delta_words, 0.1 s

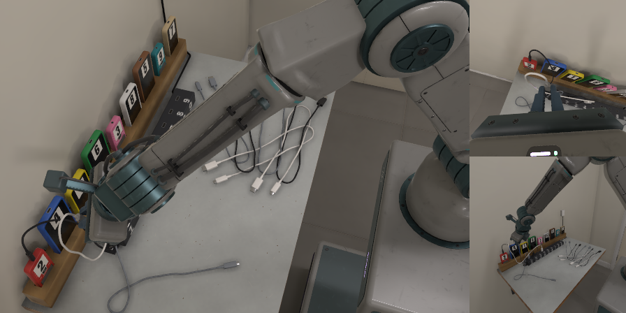R -241 691 376, -55 81 20, -3 -26 97, 11. Base. Camera 891, 0 81 58, 100 1 0

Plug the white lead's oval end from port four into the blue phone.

R left 19 up 3 away 10 tipnear 5 cw 5 tipleft 4 close 11 B500500500
